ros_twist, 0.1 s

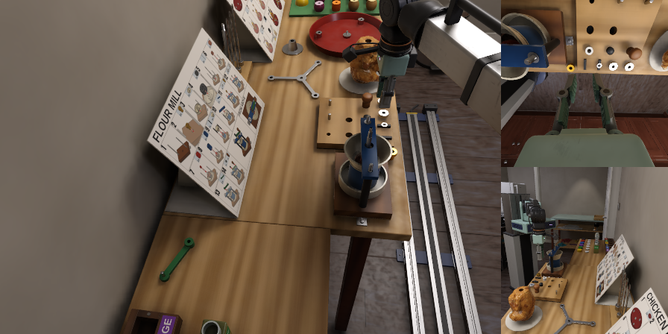R 640 -370 169, 0 0 -100, 57 -82 0, 28. Camera 377 333 779, 48 -44 -76, -76 -64 -11

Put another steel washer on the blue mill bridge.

twist: {linear: {x: 0.004, y: -0.113, z: -0.198}, angular: {x: 0.01, y: 0.01, z: -0.13}}
gripper: {position: 0.028}
